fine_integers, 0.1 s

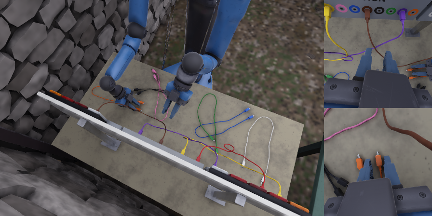R 525 -12 42, -12 48 -87, 97 25 0, 26. L 524 220 296, 67 0 -74, 0 -100 0, 26. Base. Camera 743 393 1042, -27 -26 -93, -59 81 -5
52503,-1198,4180,-16574,-21311,-4449,2595,52405,21967,29637,29323,43,11264,2642,0,0,0

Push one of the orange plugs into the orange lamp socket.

52504,-1081,2552,-16585,-21324,-4445,2595,52449,21978,29617,29324,46,11255,2642,11,1,-4
